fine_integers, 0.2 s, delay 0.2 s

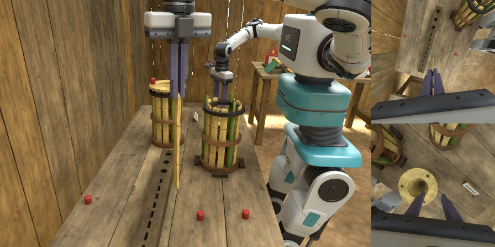R 345 -292 162, 0 -1 -100, 51 -86 0, 54. L 480 389 427, 1 0 -100, -90 -44 -1, 5. Base. Camera 419 957 608, 7 -91 -41, -100 -8 2
34486,-29196,16186,30276,8210,-44,5353,48009,38908,42687,-26556,16641,-55,498,0,0,0

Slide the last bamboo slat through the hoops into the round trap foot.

34503,-29035,15332,30305,8217,40,5353,43723,30590,46665,-28326,13539,-45,0,6,1,0
